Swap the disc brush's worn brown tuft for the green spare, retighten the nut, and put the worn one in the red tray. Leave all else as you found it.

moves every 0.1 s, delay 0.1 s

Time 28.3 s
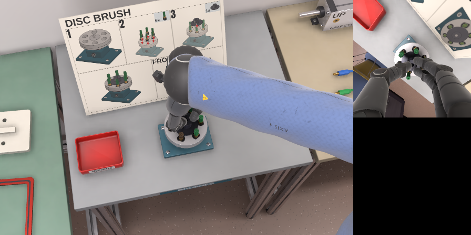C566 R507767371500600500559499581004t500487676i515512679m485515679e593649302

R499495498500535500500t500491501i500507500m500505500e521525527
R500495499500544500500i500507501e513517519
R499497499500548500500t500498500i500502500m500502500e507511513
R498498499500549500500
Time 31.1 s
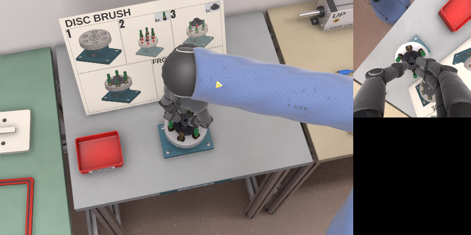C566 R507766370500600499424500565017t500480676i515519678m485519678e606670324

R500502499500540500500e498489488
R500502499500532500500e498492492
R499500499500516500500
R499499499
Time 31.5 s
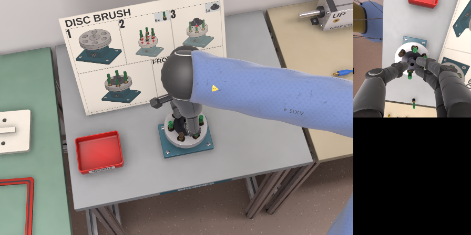C566 R507767370501600500472500596017t500480676i515519678m485519678e604666320

hold
hold
Rt500504500i500496500m500496500
R499499499500499500500
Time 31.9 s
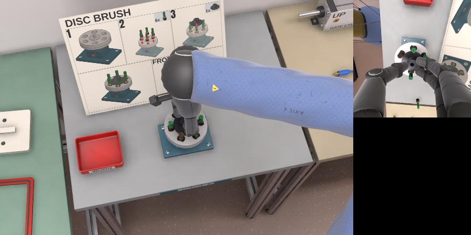C566 R507767370500600500476500597017t500480676i515519678m485519678e605666321

R499500499500498500500m500496500
Rt500504500i500496500m500495500
R499499499501497500500i500496500
R499500499501494500500t500504500i500496500m500499500
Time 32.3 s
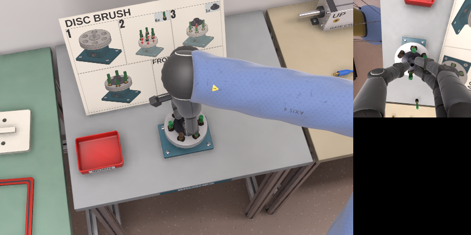C566 R507767370500600499474501597009t500483676i515515678m485515678e605666321

R499501499500485500500t500505500i500501500
R499501499500474500500t500505500e500498497
R500502499500464500500t500505500
R500502499500456500500t500505500e499495494
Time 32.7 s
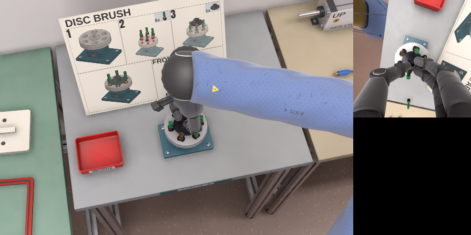C566 R507767370500600500453500588006t500487677i515514678m485515679e604665320

R500502500500453500500t500509495i500492497m500490496
R499502500500453500500t500519489i500484493m500482492e499495494
R499502501500453501500t500527484i500477490m500475489
R500502500500452501500t500528484i500478490e498494493
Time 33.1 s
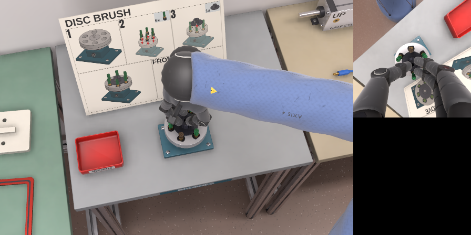C566 R507767370501600500408501539004t500488676i515513677m485515678e602662316

R500502500501451500500m500476489
R499502500501451500500e496493493
R499502501500451500500
R499502501500451500500e496493493
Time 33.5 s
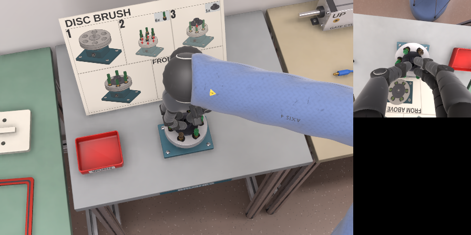C566 R507767370500600500405500467004t500488676i515513678m485515678e601658313

R499502500500451501500
R498502500500450501500e495493492
R498502500500450500500
R498502500501451500500e493493492
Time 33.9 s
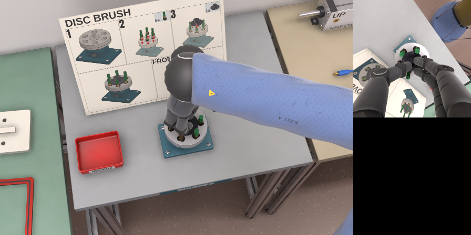C566 R507767370500600499453499412004t500488676i515513678m485515679e598654309

R498502500500451501500
R498502499500451501500e494493492
R498502499500451500500
R498502499500451500500
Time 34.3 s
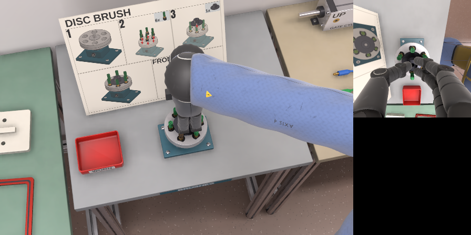C566 R507767371500600499525499403004t500488676i515513678m485515679e594650304

R498502499500450501500e493493491
R498502498500450501500
R498502498500451501500
R498502498500451501500e491493491
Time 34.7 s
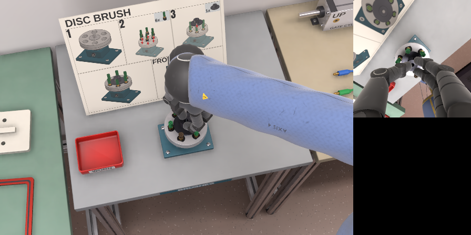C566 R507767371500600500584499446004t500488676i515513678m485515679e590646299

R498502498500451501500
R498502498500451500500
R499502498500451500500
R499502498500452501500e501500500
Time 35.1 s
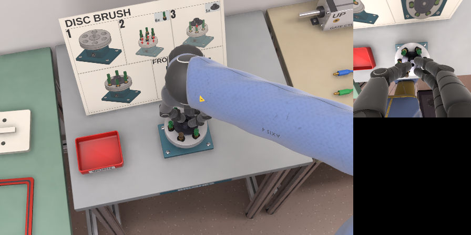C566 R507766371501600500599499516004t500488676i515513678m485515679e585642294

R499502498499455501500e510506508
R500502498499462501500e517513517
R500502498500472500500e519516521
R499502498500486500500
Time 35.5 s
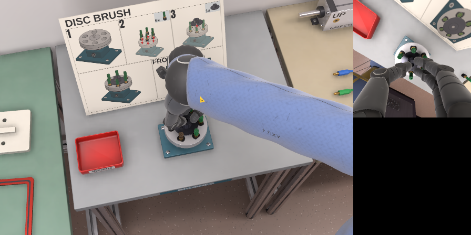C566 R507766370500600500568500573004t500488676i515513678m485515679e587644296

hold
hold
R500501499t500526485i500480490m500477489e505506507
R500500499499501500500t500516492i500488495m500486494e509509512
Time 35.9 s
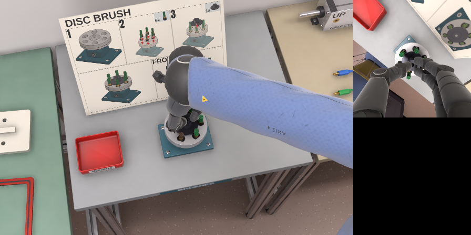C566 R507766370500600501559499581004t500488676i515513678m485515679e590646298

R499498499499510500500t500500498i500500499m500498498e516515519
R499497499500522500500t500492500i500506500m500504499e522524528
R499495499500535500500t500491501i500507501e522525527
R499495498500544500500i500506501m500504500
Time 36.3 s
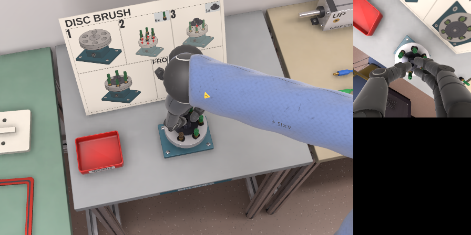C566 R507766371500600500571500570006t500486675i515514677m485516678e596652306

R499497498500548499500t500497501i500502501
R499498499500549499500m500501500e505509511
R499499500500549500500
R499499500500548500500
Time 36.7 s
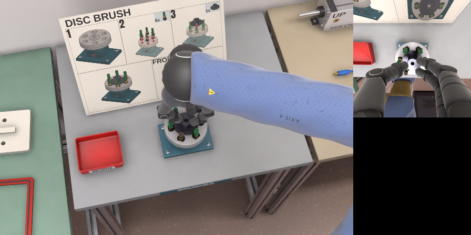C566 R507765370500600500600500507018t500479677i515520679m485519678e600658312

R500499499500548499500t500501500e504508509
R499499498500549499500
R499499498500549499500e504509509
R500499499500548500500
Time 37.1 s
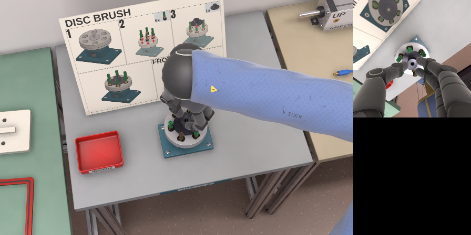C566 R507765371500600500578500437017t500480677i515519679m485519678e603662316

R500499499500547500500e505509508
R500499499500546499500
R499499499500546499500e503507508
R499500499500547500500
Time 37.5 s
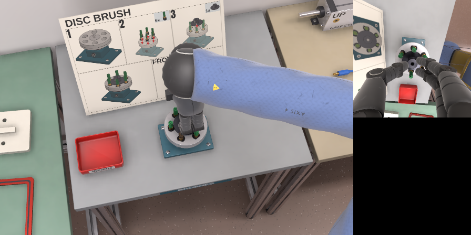C566 R507765371500600500517500401017t500480677i515519679m485519678e604665319

R499499498500547500500e505509508
R500499498500546499500
R499498498500546499500e503507507
R499499498500547500500
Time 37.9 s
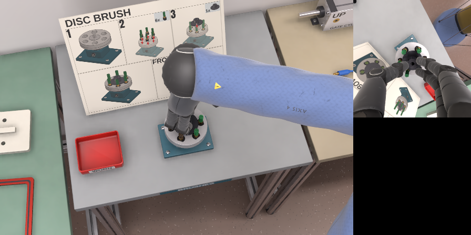C566 R507765371500600500448500415017t500480677i515519679m485519678e606668322

R499499499500547500500e504508506
R499499499500546500500
R499499498500544499500e501505505
R499499498500543499500e498494495
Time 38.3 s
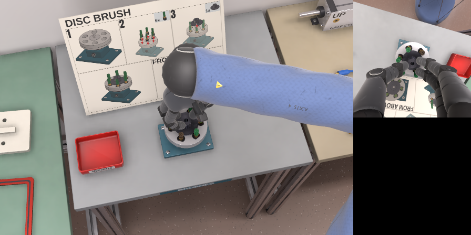C566 R507765370500600500405500470017t500480677i515519679m485519678e607671325

R498498498500544500500e498494494
R499498498501546500500
R500499499501547500500e504508506
R499500500500546500500
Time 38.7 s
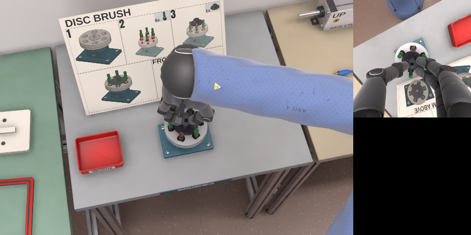C566 R507765370500600500407500537017t500480677i515519679m485519678e606670324

R498501499500546500500e502507507
R498502498500544500500e498495495
R499502498500540500500e496488488
R499500498500527500500
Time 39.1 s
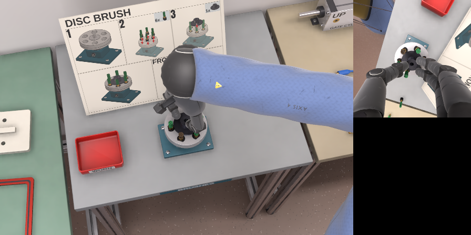C566 R507766370500600500453500588017t500480677i515519679m485519678e606670324

R499499499500511500500
R500500500
hold
hold
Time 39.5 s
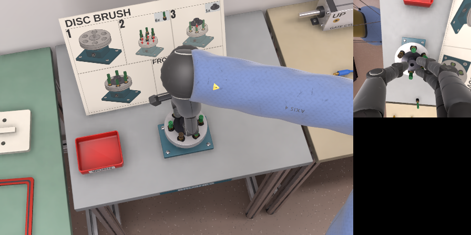C566 R507767370500600500476500597017t500480677i515519679m485519678e606669323

R499499498t500502500i500497500m500499501
Rt500506500i500494500m500496501
R499500499500499500500i500494499m500495500
R499500499500498500500t500506500i500494500m500494500
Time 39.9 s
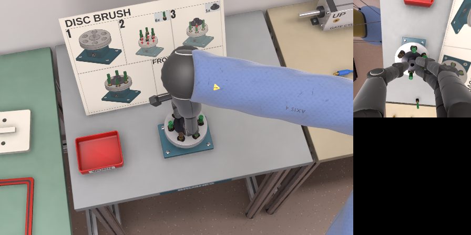C566 R507767370500600500475500597013t500482677i515517679m485518679e606669323

R499500499501497500500t500507499i500494499m500494499
R499500499501494500500t500507499i500499499m500494499
R499501499500485500500t500503499i500497499m500498499e500498498
R499501499500474500500t500512495i500489496m500490496
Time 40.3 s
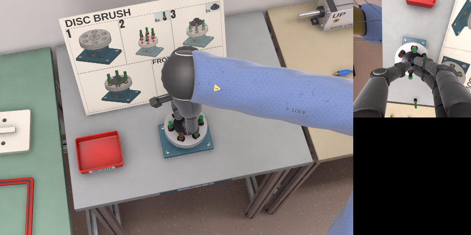C566 R507766370500600500470500595006t500486677i515514679m485515679e606669323

R499501499500464500500t500521489i500481492m500482492e500497497
R500501499500457500500t500528483i500475488m500476488
R500501499500453500500e499495494
R500501499500453500500t500528484
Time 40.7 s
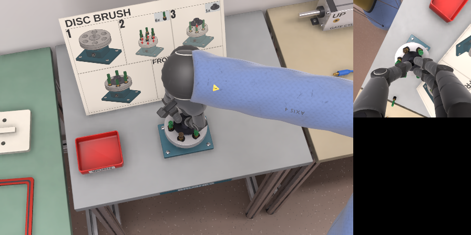C566 R507766370500600500427500569004t500488677i515513679m485514679e605666321

R499501499500453500500e498494494
R499501500500452500500
R499501500501452500500e497493494
R499501500500453500500
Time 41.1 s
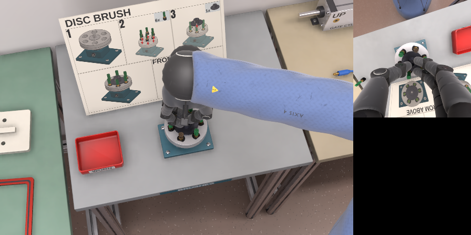C566 R507766370500600500400500504004t500487677i515513679m485514679e603663317

R499501500500452500500e497494493
R499501500500451500500
R499501500500451500500e497493493
R499501500500451501500
